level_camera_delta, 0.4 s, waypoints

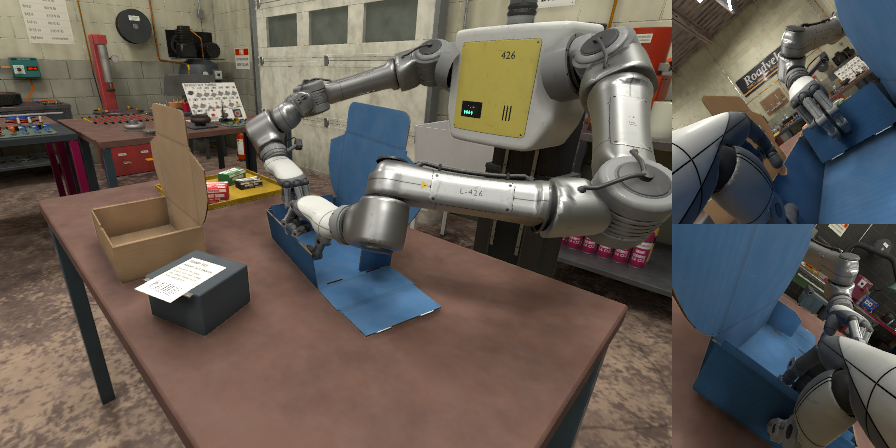R -84 331 853, 11 99 -11, 50 -15 -85, 17, tips 16 33 133, 27 67 135, 7 66 135, -11 47 60. L -68 315 693, -43 79 44, 56 62 -56, 27, tips 15 -21 122, 17 -81 123, 7 -47 80, -11 -43 71. Base. Camera 383, 0 38 93, 100 -1 0

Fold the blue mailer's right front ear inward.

R501499500500499500485t492535485i497484494m499485494r500500501 L567474483501499499501t500501500m500500500r500500500
